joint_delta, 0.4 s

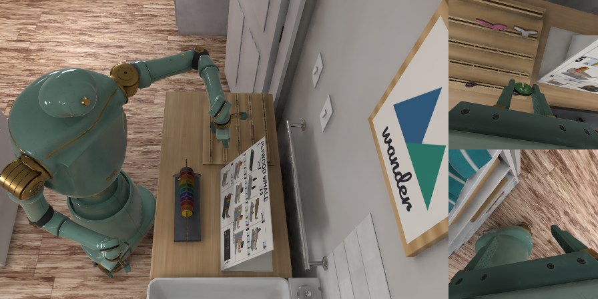R joints -4 5 -8 107 39 -112 45, 320 -221 610, 0 0 -100, 0 -100 0, 110. L joints 83 67 -70 116 115 -116 115, 474 343 939, 14 8 -99, 51 -86 0, 35. Torso joints 269. Base. Camera 842 -410 2200, -24 48 -85, 85 52 5

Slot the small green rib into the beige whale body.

R500500500501500500500500 L550358495498558439411492 B500500500
